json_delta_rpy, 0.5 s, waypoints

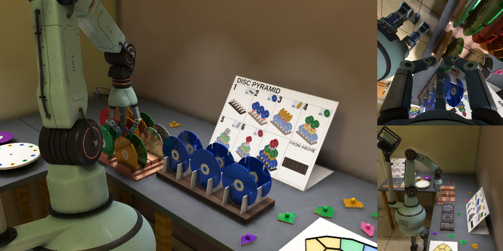R 194 -228 152, -2 1 -100, 24 -97 -1, 19, tips 0 -18 146, 15 9 146, -15 9 146. Base. Camera -989 232 687, 79 -47 -38, -51 -86 1

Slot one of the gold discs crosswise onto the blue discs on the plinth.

{"arm": {"position": {"x": 1.6, "y": -2.0, "z": -26.5}, "rotation": {"roll": -0.1, "pitch": 0.0, "yaw": -0.5}, "grip": 0.08, "thumb": {"thumb_x": 0.0, "thumb_y": 4.0, "thumb_z": 0.0}, "index": {"index_x": -4.0, "index_y": -3.0, "index_z": 0.0}, "middle": {"middle_x": 3.0, "middle_y": -2.0, "middle_z": 0.0}}, "base": {"forward": 0.3, "left": -0.2, "turn_left": 0.0}}
